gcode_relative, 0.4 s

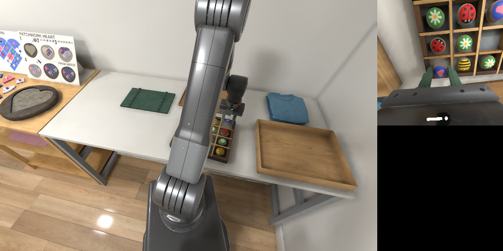R 443 -265 876, 0 0 -100, 41 91 0, 38. Base. Camera -92 -9 1512, 63 -6 -77, -10 -100 0

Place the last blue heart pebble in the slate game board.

G91 G1 X-0.7 Y0.7 Z-10.7 A0.0 B0.0 C0.0 S35.1
